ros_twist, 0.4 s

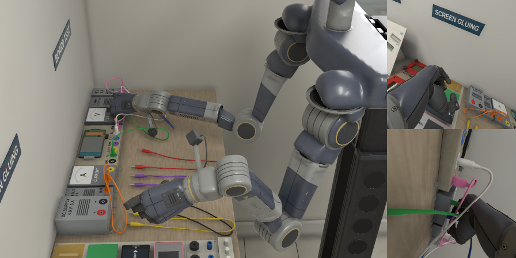R 637 -435 44, 21 -87 -44, 97 22 1, 0, tips 14 37 105, 18 57 109, 7 45 63, -10 43 56, -22 42 51. L 514 296 243, 50 -63 -59, -78 -62 0, 14, tips 17 -27 106, 17 -68 108, 6 -44 74, -10 -40 66, -21 -39 60. Base. Camera 430 1170 999, -3 -83 -55, -100 3 1

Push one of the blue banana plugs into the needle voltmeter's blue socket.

right_twist: {linear: {x: -0.003, y: 0.009, z: 0.013}, angular: {x: 0.00, y: 0.00, z: 0.00}}
right_gripper: {position: 0.000}
right_thumb: {thumb_x: -0.007, thumb_y: -0.032, thumb_z: 0.024}
right_index: {index_x: -0.009, index_y: 0.033, index_z: 0.024}
right_middle: {middle_x: 0.000, middle_y: -0.001, middle_z: 0.011}
right_ring: {ring_x: 0.000, ring_y: -0.002, ring_z: 0.008}
right_little: {little_x: 0.000, little_y: -0.003, little_z: 0.004}
left_twist: {linear: {x: -0.001, y: 0.000, z: 0.000}, angular: {x: 0.00, y: 0.00, z: 0.00}}
left_gripper: {position: 0.014}
left_thumb: {thumb_x: 0.000, thumb_y: 0.000, thumb_z: 0.000}
left_index: {index_x: 0.000, index_y: 0.000, index_z: 0.000}
left_middle: {middle_x: 0.000, middle_y: 0.000, middle_z: 0.000}
left_ring: {ring_x: 0.000, ring_y: 0.000, ring_z: 0.000}
left_little: {little_x: 0.000, little_y: 0.000, little_z: 0.000}
cmd_vel: {linear: {x: 0.000, y: 0.000}, angular: {z: 0.000}}
